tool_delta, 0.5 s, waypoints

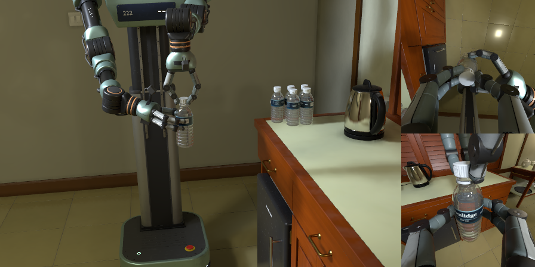R -72 453 1426, 94 26 -23, -23 0 -97, 44, tips 0 -30 145, 12 30 146, -12 31 146. L -68 381 1419, 0 100 -1, -99 0 -16, 19, tips 0 19 145, 12 -15 146, -12 -20 146. Camera 642, -1 33 94, 100 4 0

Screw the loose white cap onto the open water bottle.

R501500500501501499485t500531488i500477493m500475493 L500500500500500499485t500485493i500505498m500518493
